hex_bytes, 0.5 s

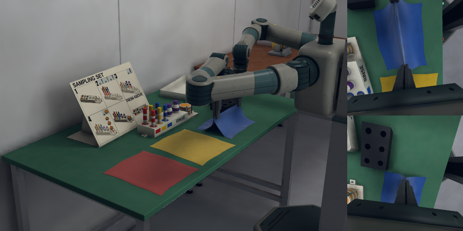R 321 820 2256, 0 100 -1, 81 0 -58, 2. L 201 819 2088, 0 100 0, 81 0 -58, 2. Base. Camera 899, 0 36 93, 100 -1 0

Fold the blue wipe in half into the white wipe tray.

8197D75A7800800800FFF8197CF5A9800800800FFF800800800
